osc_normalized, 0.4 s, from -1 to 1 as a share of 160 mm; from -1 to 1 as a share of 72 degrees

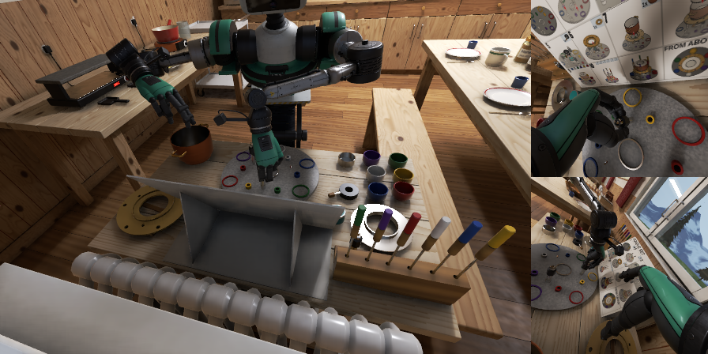R 545 -250 945, 14 21 -97, 55 79 25, 96, tips 15 -12 123, 23 106 124, 6 106 125, -10 40 67, -21 39 60. L 578 -25 784, -28 -13 -95, -86 -40 31, 20, tips 15 -29 124, 24 -64 125, 6 -65 125, -10 -40 58, -21 -40 53. Base. Camera 1123 77 1261, -73 -12 -67, -10 99 -7

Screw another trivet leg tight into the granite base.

[0.000, 0.000, 0.000, 0.000, 0.000, 0.000, -1.00, 0.000, 0.000, 0.000, 0.000, 0.000, 0.000, 0.000, 0.000, 0.000, 0.000, 0.000, 0.000, 0.000, 0.000, 0.000, -0.001, -0.010, 0.003, 0.000, -0.002, -0.673, 0.89, 0.000, -0.041, -0.019, 0.000, 0.014, -0.002, -0.006, 0.014, -0.007, -0.006, -0.005, -0.003, -0.002, -0.005, -0.006, 0.000, 0.000, 0.000]
